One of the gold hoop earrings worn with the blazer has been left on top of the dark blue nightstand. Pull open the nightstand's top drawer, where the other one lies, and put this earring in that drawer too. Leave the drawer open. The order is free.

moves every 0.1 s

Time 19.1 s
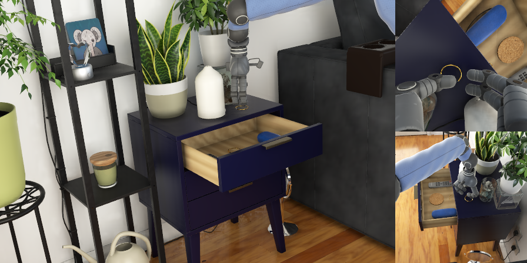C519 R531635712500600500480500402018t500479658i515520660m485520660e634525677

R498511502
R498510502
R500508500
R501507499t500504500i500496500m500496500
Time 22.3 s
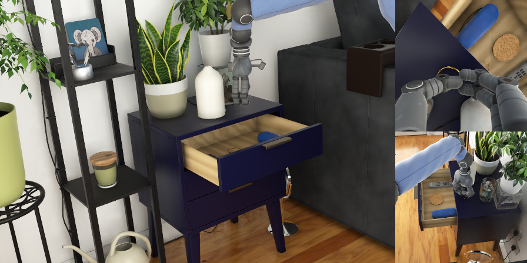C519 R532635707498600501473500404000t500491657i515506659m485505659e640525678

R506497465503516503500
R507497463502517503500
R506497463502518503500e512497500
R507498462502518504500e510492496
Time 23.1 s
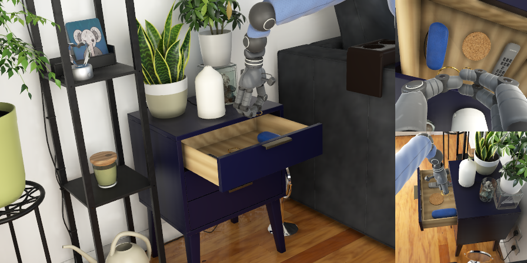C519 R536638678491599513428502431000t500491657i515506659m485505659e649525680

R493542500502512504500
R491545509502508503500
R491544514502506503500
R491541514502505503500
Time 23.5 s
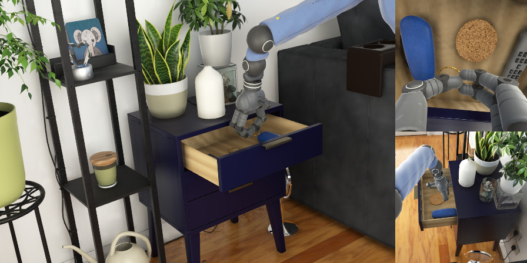C519 R532657681489598517418501442000t500491657i515506659m485505659e641532683

R493533511501503502500
R495523507501502502500
R498514504
R499509502500500501500
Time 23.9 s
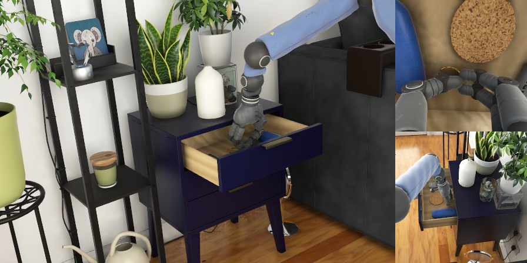C519 R530669684488597519416500446000t500491657i515506659m485505659e637537685

R500504501
hold
hold
hold
hold
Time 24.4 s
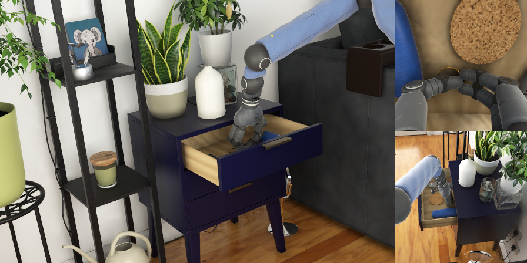C519 R530670685487597519416500445000t500491657i515506659m485505659e637538686

R500497500i500501500m500501500
R500496500t500499501i500501501m500502501
Rt500494501i500506501m500507501
Rt500489501i500511501m500512501
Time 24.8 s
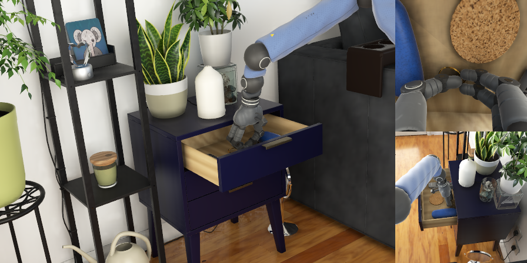C519 R530670685487597519416500445000t500488658i515509660m485509660e637538686

hold
R501497499i500507500m500507500
R501491499
R501483498t500498500i500503500m500503500
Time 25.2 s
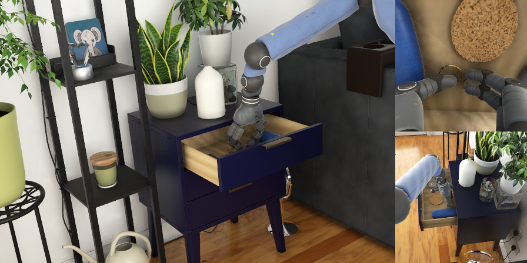C519 R530668685487597519416500445015t500480658i515518660m485518660e638538685

R504473494t500490500i500511500m500510500
R507465489t500488501i500512500m500512500
R509457485t500490501i500510500
R511451483
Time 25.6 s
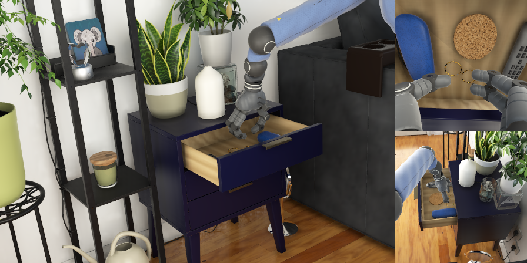C519 R533653680487597519416499445038t500469659i515529660m485529660e643532683

R512448483t500498500
R512447482e516482491
R511451482t500500499
R510455484
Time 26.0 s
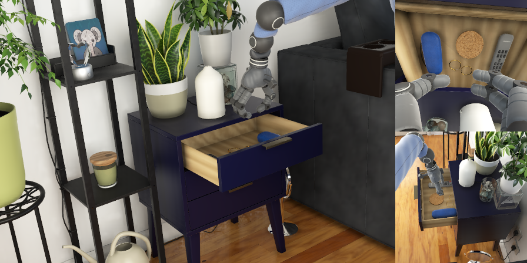C519 R537632673487597519416499445040t500468659i515530660m485530660e652523679

R508466488e508479485
R505477492e505476482
R503487495e501484487
hold
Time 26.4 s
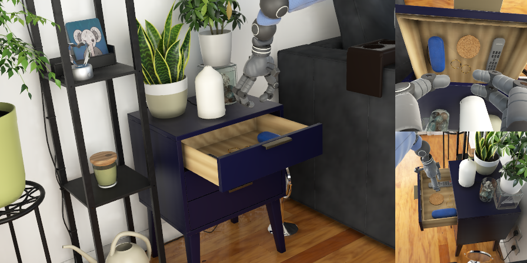C519 R539624670487597519416500445040t500468658i515530660m485530660e655514673

hold
hold
hold
hold
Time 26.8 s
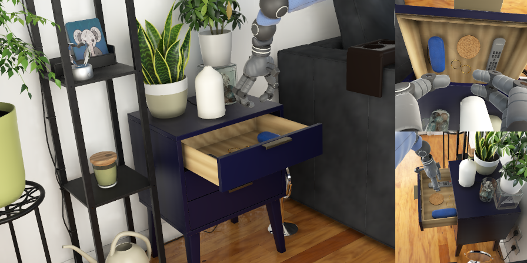C519 R539624670487597519416500445040t500468658i515530660m485530660e655514673

hold
hold
hold
hold
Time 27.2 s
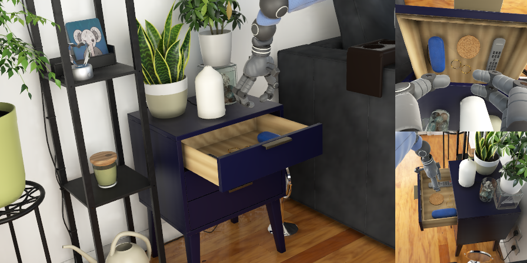C519 R539624670487597519416500445040t500468658i515530660m485530660e655514673

done
